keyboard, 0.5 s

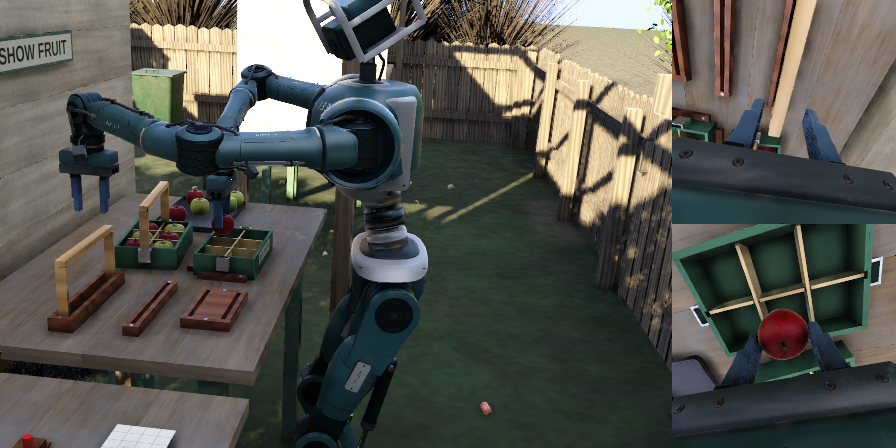R -260 574 1780, 1 100 0, -13 0 -99, 55. L -497 469 1503, 0 100 0, -99 0 12, 46. Base. Camera 685, 2 31 95, 100 -5 0

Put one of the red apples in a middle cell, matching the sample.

R> a1 f14 s5 x4
